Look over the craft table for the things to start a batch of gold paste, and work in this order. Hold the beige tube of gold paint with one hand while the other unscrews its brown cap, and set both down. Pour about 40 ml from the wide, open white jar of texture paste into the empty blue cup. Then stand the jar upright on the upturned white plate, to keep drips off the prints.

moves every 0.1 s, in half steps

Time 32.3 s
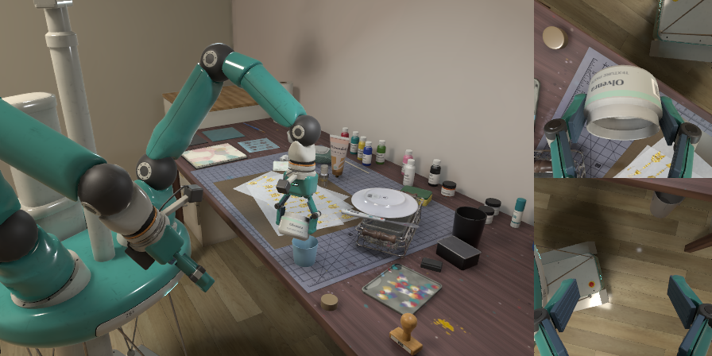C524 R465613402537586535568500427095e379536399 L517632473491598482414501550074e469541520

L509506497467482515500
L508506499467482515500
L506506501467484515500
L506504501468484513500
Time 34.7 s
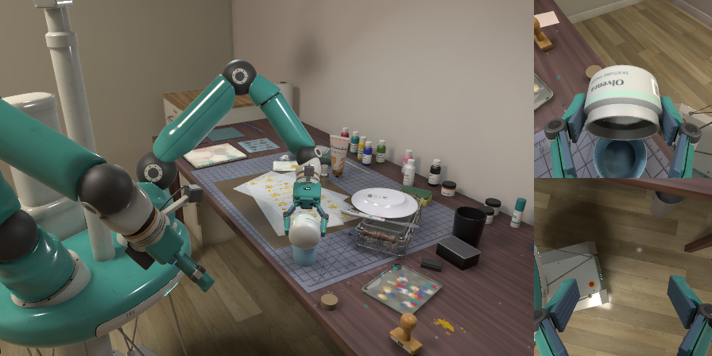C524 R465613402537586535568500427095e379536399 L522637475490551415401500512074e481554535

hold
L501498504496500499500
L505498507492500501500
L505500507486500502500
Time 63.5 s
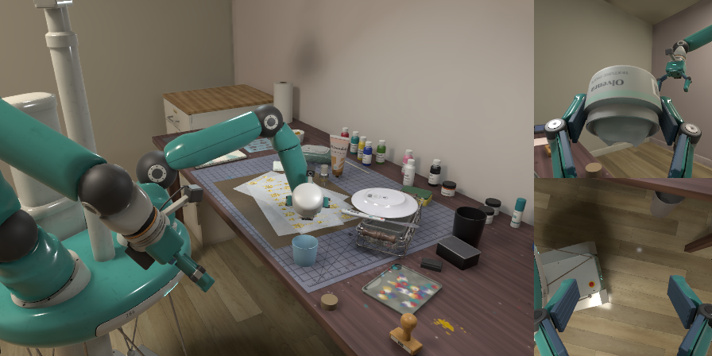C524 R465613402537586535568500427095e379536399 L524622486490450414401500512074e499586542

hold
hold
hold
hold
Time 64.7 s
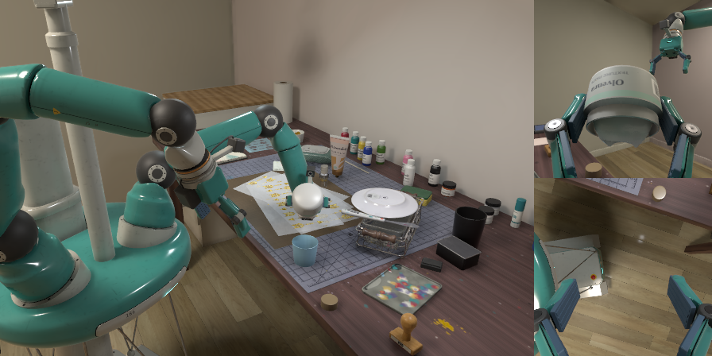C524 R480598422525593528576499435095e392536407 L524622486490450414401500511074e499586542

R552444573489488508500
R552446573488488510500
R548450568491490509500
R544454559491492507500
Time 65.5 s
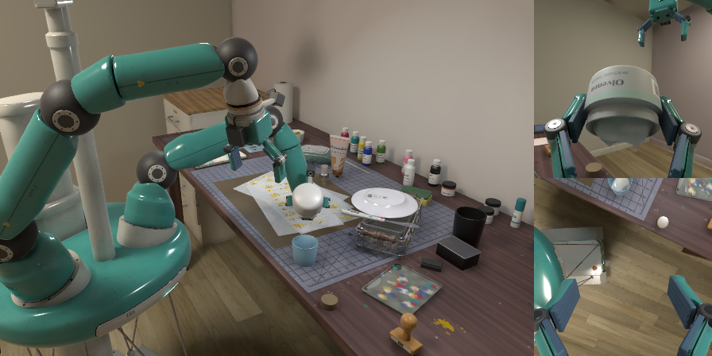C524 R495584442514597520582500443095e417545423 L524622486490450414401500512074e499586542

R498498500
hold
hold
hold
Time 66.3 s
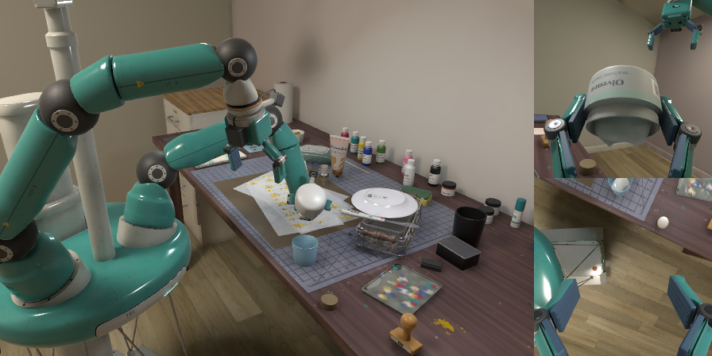C524 R494584442514597520582500443095e417544423 L526622485496450413402487512074e498585542

L494496501498500486500
L488496502496500473500
L484498502495500467500
L486498502497500467500
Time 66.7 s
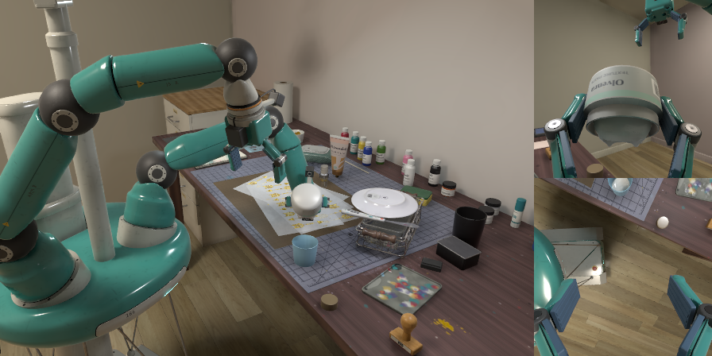C524 R495584442514597520582500443095e417544423 L523622486487450415401507512074e499587542

L490496502497500479500
L496496501499500494500
L504496499500500512500
L512496498504500527500
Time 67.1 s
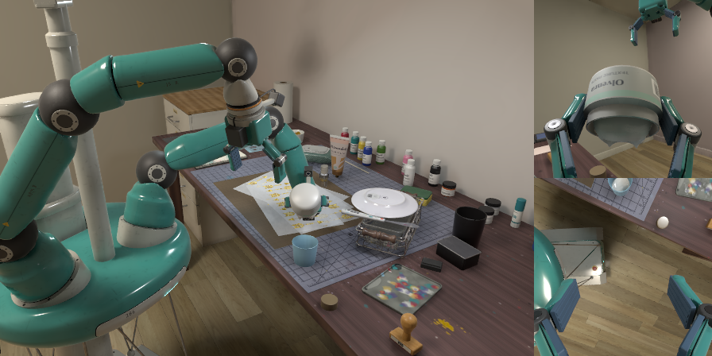C524 R495584442514597520582500443095e417544423 L523622486487450415401506512074e499587541

L514498498505500535500
L512498500503500533500
L508498501501500520500
L502496500501500504500
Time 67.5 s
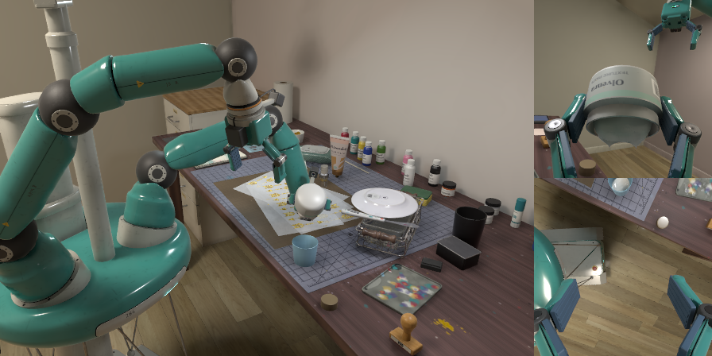C524 R495584442514597520582500443095e417544423 L526622485496450413402487512074e498586542

L494496501498500488500
L486496502496500473500
L484498502495500467500
L486498502497500467500
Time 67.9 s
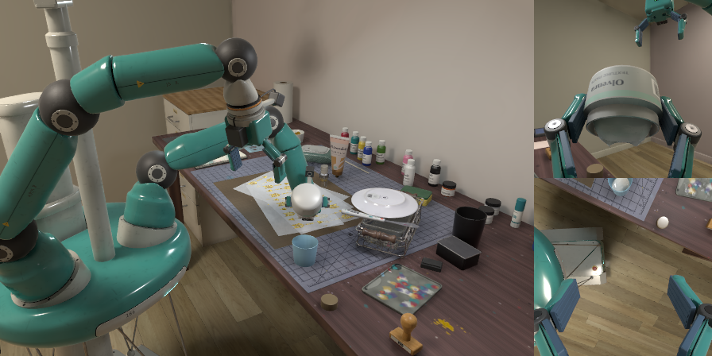C524 R495584442514597520582500443095e417544423 L523622486487450415401506512074e499587542

L490496500497500479500
L496496501499500494500
L504496501502500512500
L512496500504500527500
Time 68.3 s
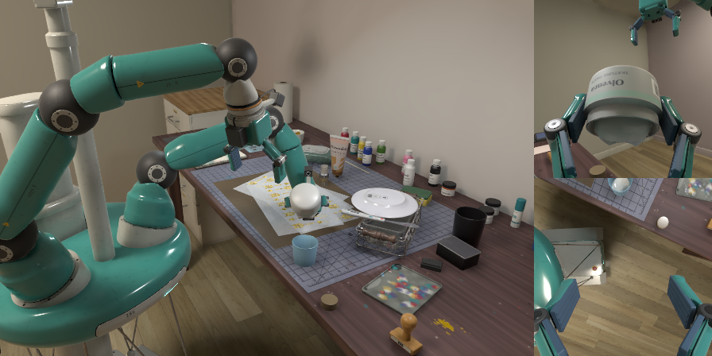C524 R495584442514597520582500443095e417544423 L523622486487450414401506512074e499587542

L514498498503500533500
L512498498503500533500
L508498499503500521500
L500496500501500506500
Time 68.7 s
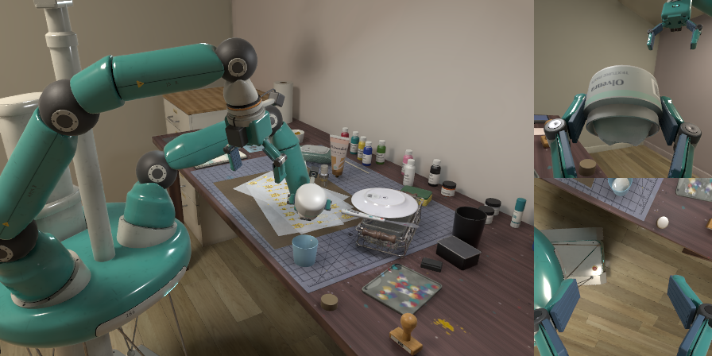C524 R495584442514597520582500443095e417544423 L526622485496450413401487512074e498585542

L494496501498500488500
L488496502496500473500
L484498502495500465500
L484498502495500467500
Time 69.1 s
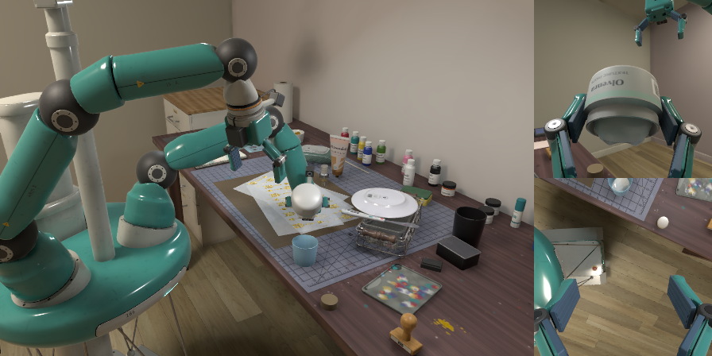C524 R495584442514597520582500443095e417544423 L523622486487450415401507512074e499587542

L490496502497500479500
L498496502501500494500
L506496501502500512500
L510496500502500527500
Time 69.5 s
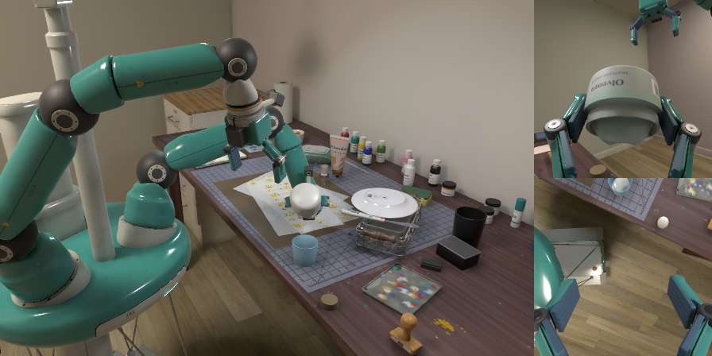C524 R495584442514597520582500443095e417544423 L524622486487450414401506512074e499587542

L512498498503500535500
L512498498503500533500
L508498499503500521500
L502496500501500504500
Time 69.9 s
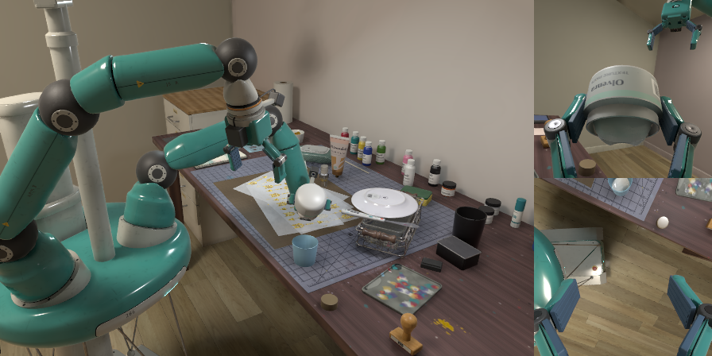C524 R495584442514597520582500443095e417544423 L526622485496450413402487512074e498586542

L494496501498500486500
L488496502496500473500
L484498502495500467500
L484498502497500467500
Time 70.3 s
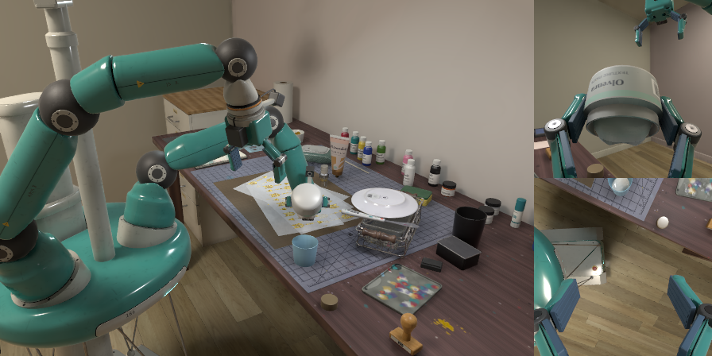C524 R495584442514597520582500443095e417544423 L523622486487450415401507512074e499587542

L490496502497500479500
L496496501499500494500
L504496499502500512500
L510496498504500527500
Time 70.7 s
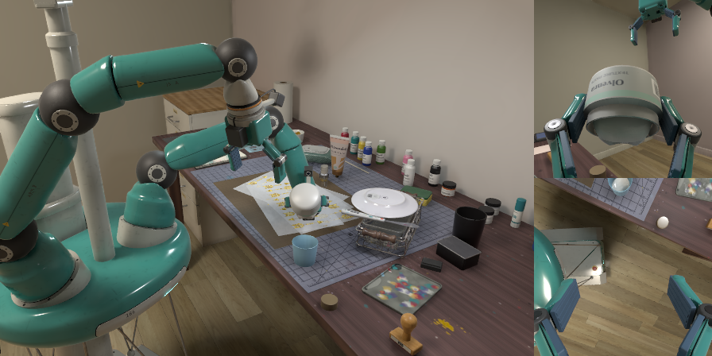C524 R495584442514597520582500443095e417544423 L523622486487450414401506512074e499587541

L514498500503500535500
L514498500503500533500
L508498499503500521500
L500496500501500506500
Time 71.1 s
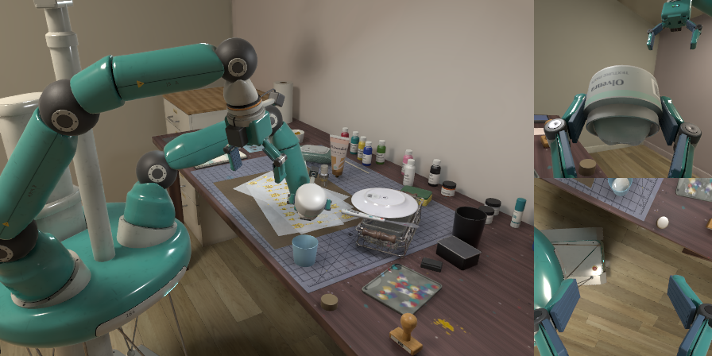C524 R495584442514597520582500443095e417544423 L526622485496450413402487512074e498585542

L494496501498500488500
L488496502496500471500
L484498502495500465500
L486498502495500467500
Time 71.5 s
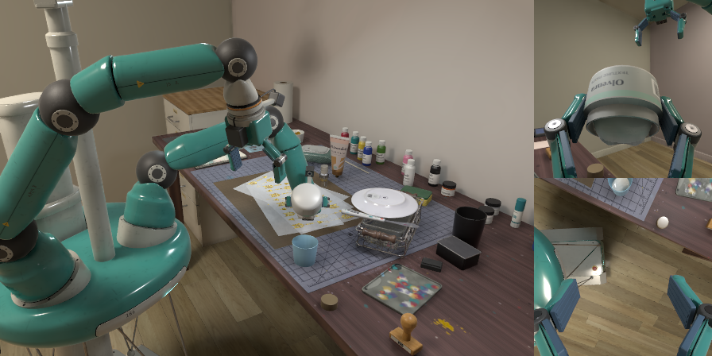C524 R495584442514597520582500443095e417544423 L523622486487450415401507512074e499586542

L490496502497500479500
L496496501499500496500
L504496499502500514500
L510498500502500525500
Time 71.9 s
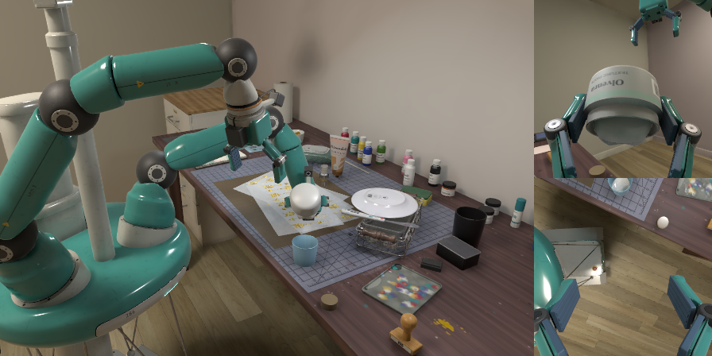C524 R495584442514597520582500443095e417544423 L523622486487450415401506512074e499587541

L508498499503500519500
L502496500
hold
hold
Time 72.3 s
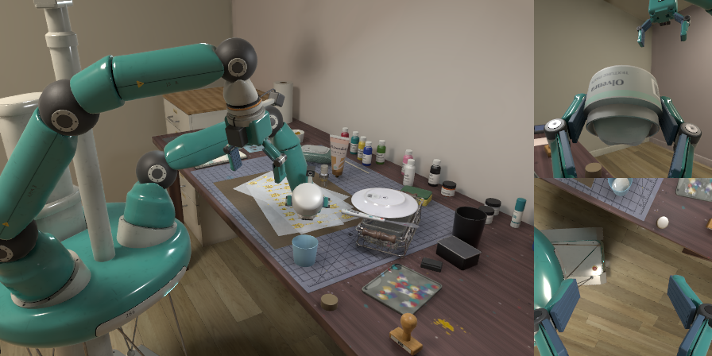C524 R495584442514597520582500443095e417544423 L524622486490450414401500512074e499586542

hold
hold
hold
hold
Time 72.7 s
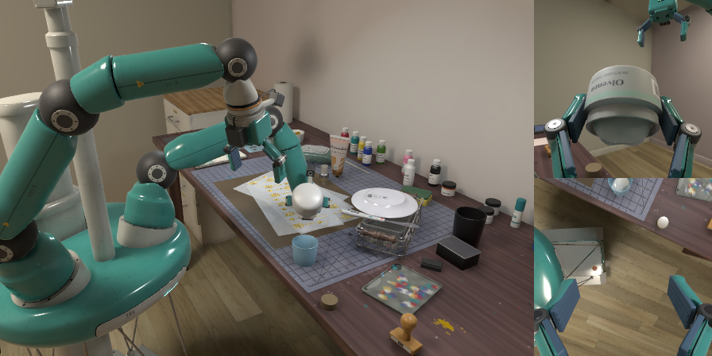C524 R495584442514597520582500443095e417544423 L524622486490450414401500512074e499586542

hold
hold
L506498499500500514500
L510498500502500527500
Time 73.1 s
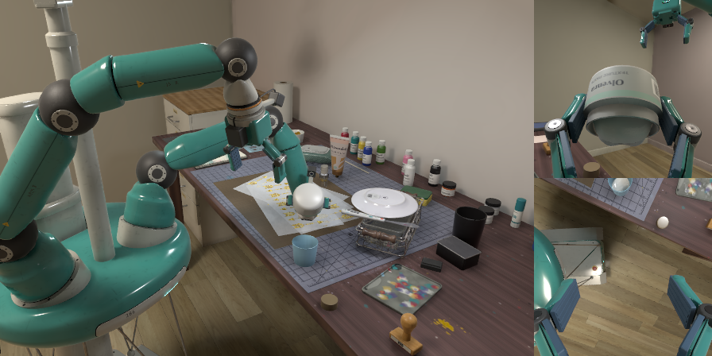C524 R495584442514597520582500443095e417544423 L525622485493450414401493512074e499586542

L508498499503500521500
L500496500501500504500
L494496501498500488500
L488496502496500473500
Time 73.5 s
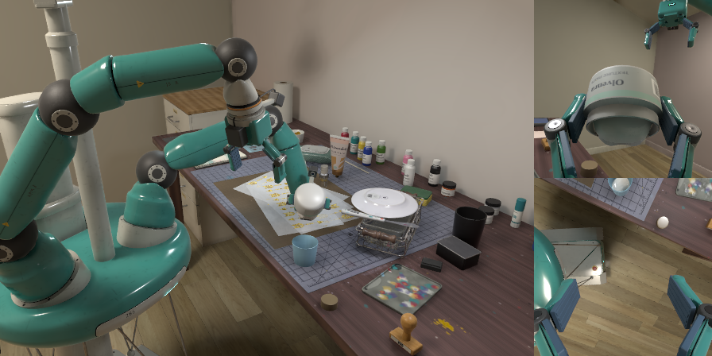C524 R495584442514597520582500443095e417544423 L525622486493450414401494512074e498586542

L484498502495500467500
L486498502497500467500
L490496502497500479500
L496496501499500494500
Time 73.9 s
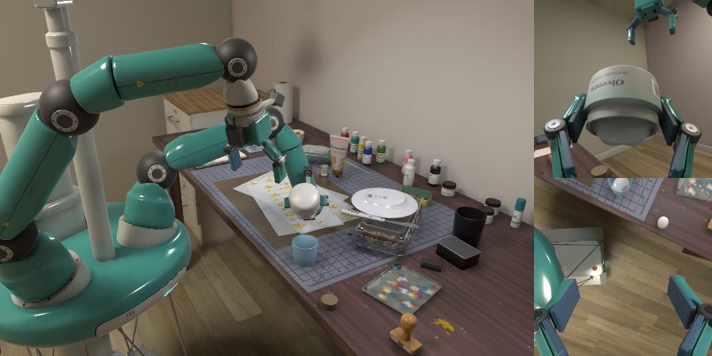C524 R495584442514597520582500443095e417544423 L523622486484450415401513512074e499587541

L504496499500500512500
L512496498504500527500
L514498500505500535500
L512498500503500533500
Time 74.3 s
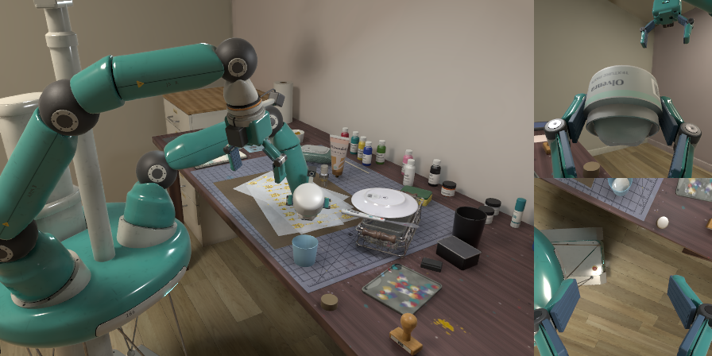C524 R495584442514597520582500443095e417544423 L525622486493450414401493512074e499586542

L508498499501500520500
L502496500501500504500
L494496501500498486500
L486496502496498473500
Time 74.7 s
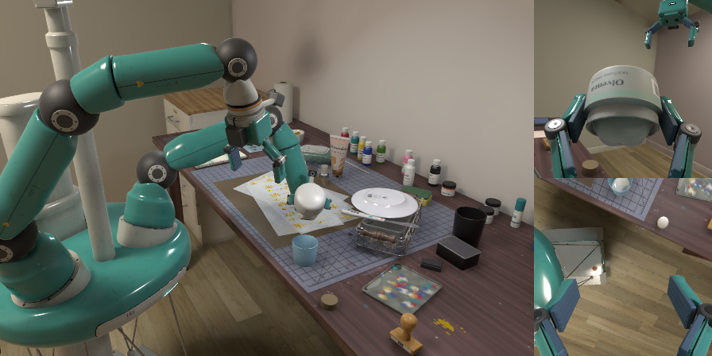C524 R495584442514597520582500443095e417544423 L525622486493450413401494511074e498585542

L484498502495500467500
L486498502497502467500
L490496502497502479500
L496496501499500494500
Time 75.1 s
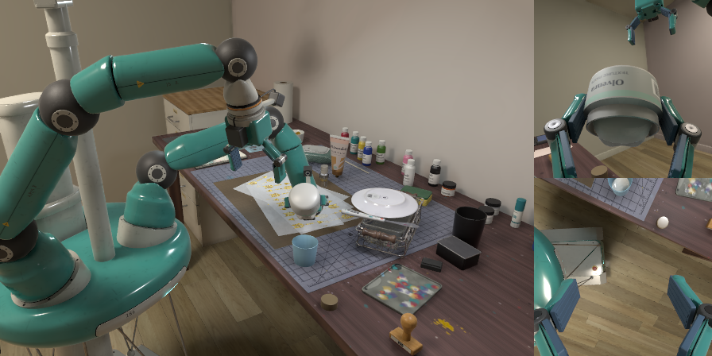C524 R495584442514597520582500443095e417544423 L523622486483450415401513512074e499587541

L504496499500500512500
L510496498504500527500
L514498498505500535500
L514498500503500533500
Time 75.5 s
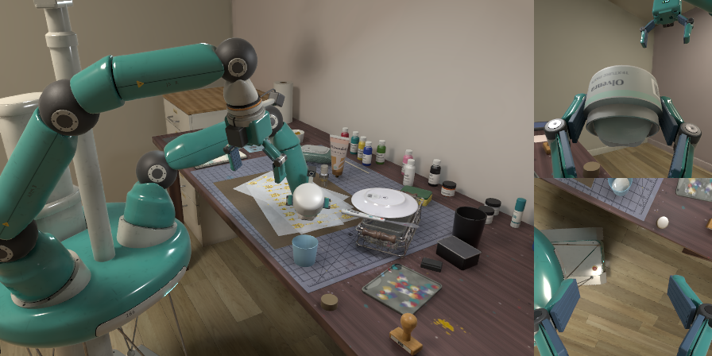C524 R494584442514597520582500443095e417544423 L525622485493450414401493512074e499586542

L508498501501500520500
L500498500501500504500
L494496501498498488500
L488496502496500473500
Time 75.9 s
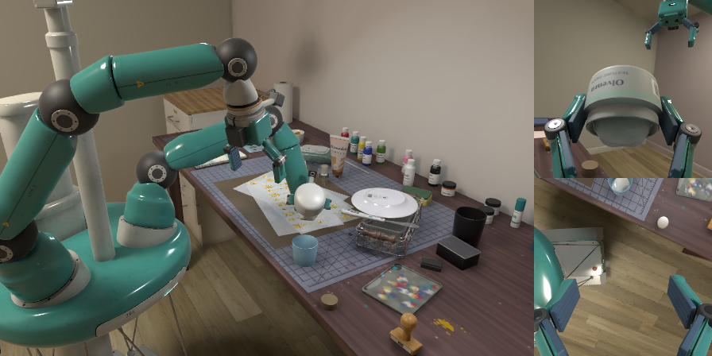C524 R494584442514597520582500443095e417544423 L525622486493450414401494511074e498586542

L484496502495500467500
L484498502497500467500
L490496500497500479500
L498496502499500494500
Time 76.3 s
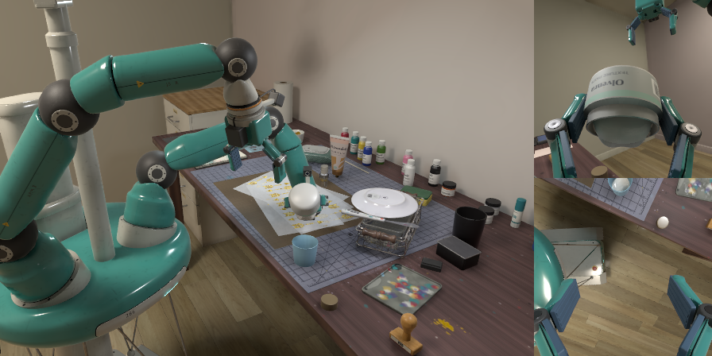C524 R494584442514597520582500443095e417544423 L523622486484450415401512511074e499587541

L506496501502500512500
L510498500504500527500
L512498498503500533500
L512496498503500533500
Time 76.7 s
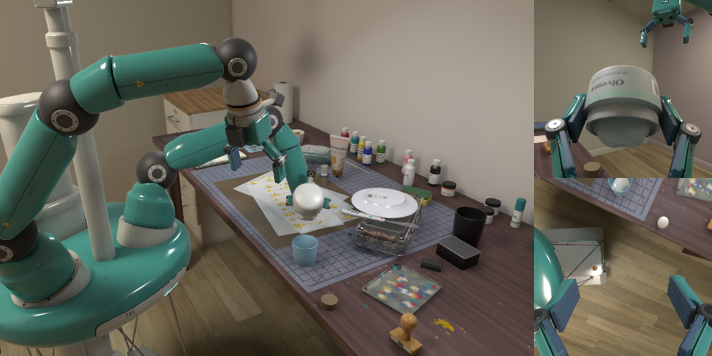C524 R495584442514597520582500443095e417544423 L525622486493450414401494512074e499586542

L508496499503500521500
L500498500501500506500
L493498503498500488500
L488496502496500473500
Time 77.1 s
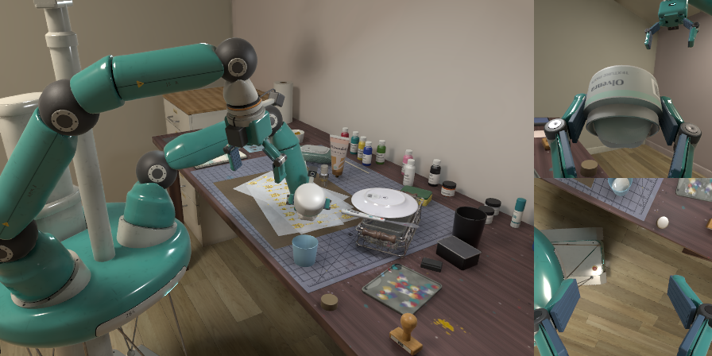C524 R495584442514597520582500443095e417544423 L525622486493450414401494511074e498586542

L486496502495500465500
L486498502495500467500
L490498502497500479500
L496496499499500494500
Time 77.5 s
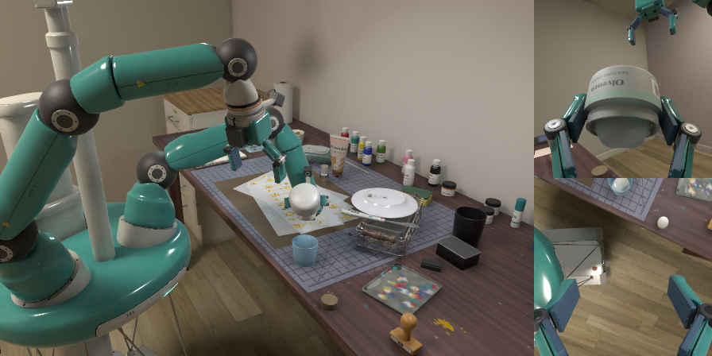C524 R495584442514597520582500443095e417544423 L523622486484450415401513511074e499587541

L504496499502500512500
L510496500504500527500
L514496500505500535500
L512496500503500533500
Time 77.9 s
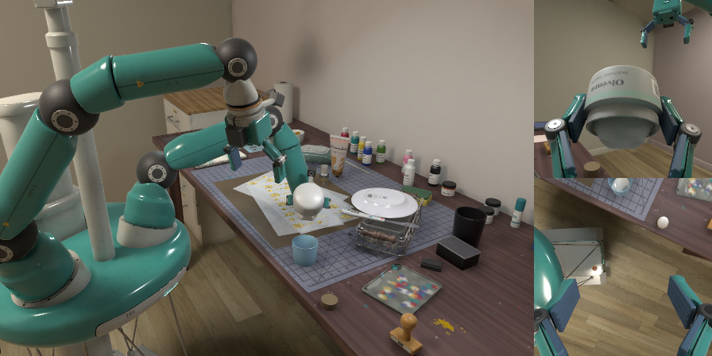C524 R495584442514597520582500443095e417544423 L525622486493450414401493512074e499586542

L508498499501500520500
L502498500499500504500
L494498501498500488500
L486496502498500473500
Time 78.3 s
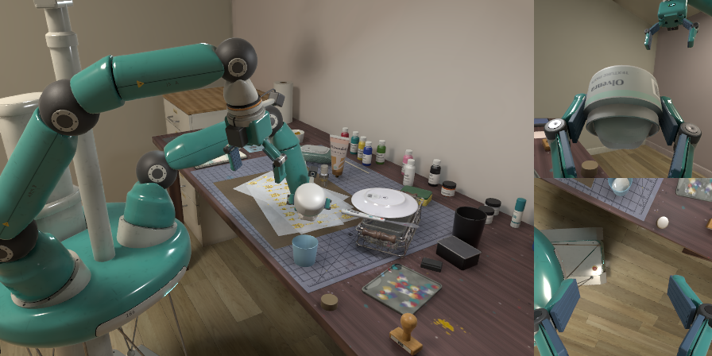C524 R495584442514597520582500443095e417544423 L525622486493450414401494512074e499586542

L484496502497500465500
L486496502495500467500
L490498500497500479500
L496498499499500496500
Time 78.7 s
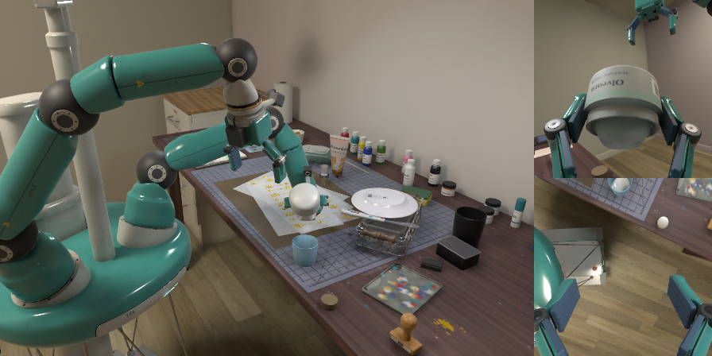C524 R495584442514597520582500443095e417544423 L523622486484450415401513511074e499587541

L504496501502500512500
L510496500502500525500
L508496499501500518500
L502496500501500508500
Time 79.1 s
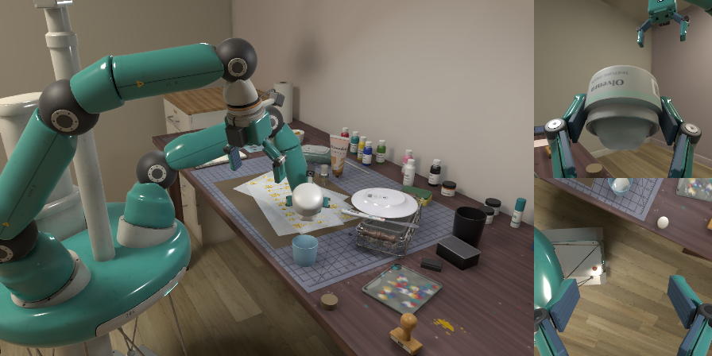C524 R495584442514597520582500443095e417544423 L524622486490450414401500512074e499586542

hold
hold
hold
hold
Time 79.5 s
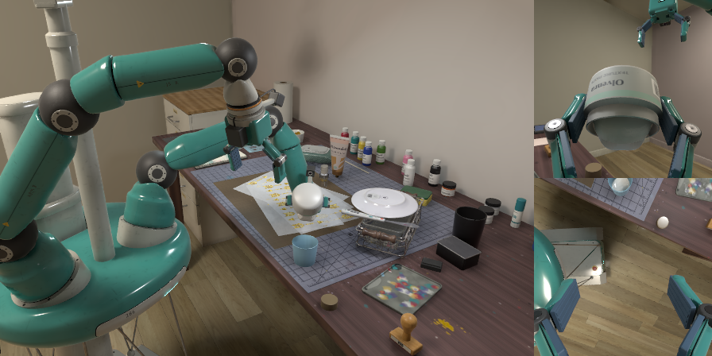C524 R495584442514597520582500443095e417544423 L524622486490450414401500512074e499586542

hold
hold
hold
hold
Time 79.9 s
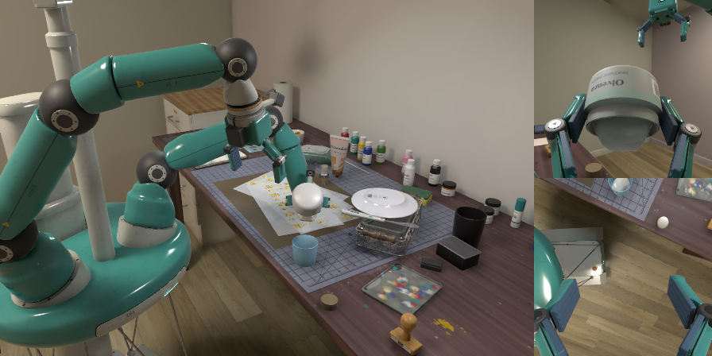C524 R495584442514597520582500443095e417544423 L524622486490450414401500512074e499586542

L506498499502500514500
L510498500502500527500
L508498499501500520500
L500498500501500504500
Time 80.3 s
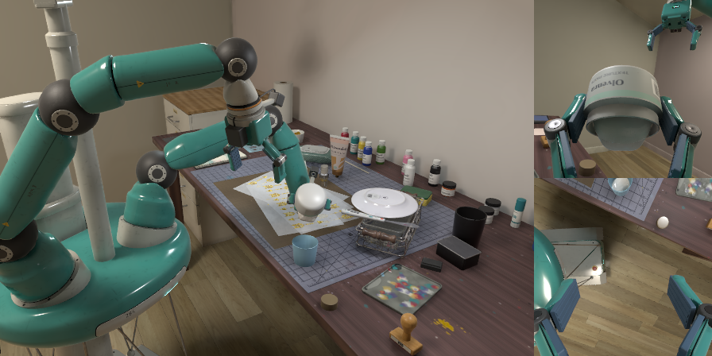C524 R494584442514597520582500443095e417544423 L526622486496450413402487512074e498586543

L494496501498500486500
L488496502496500473500
L484498502495500467500
L486498502497500467500
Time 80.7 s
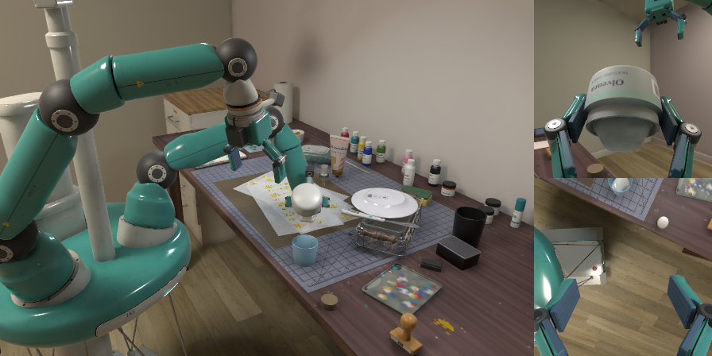C524 R495584442514597520582500443095e417544423 L523622486487450415401507512074e499587542

L490496502497500479500
L496496501499500494500
L504496499502500512500
L510496498504500527500
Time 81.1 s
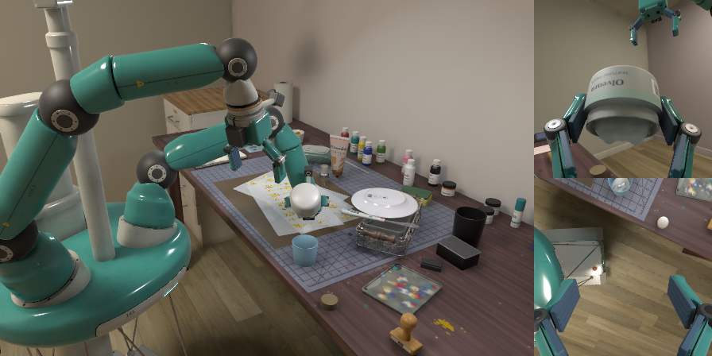C524 R495584442514597520582500443095e417544423 L523622486487450414401506512074e499587542

L514496500503500535500
L514498500503500533500
L508498499503500521500
L500498500501500506500
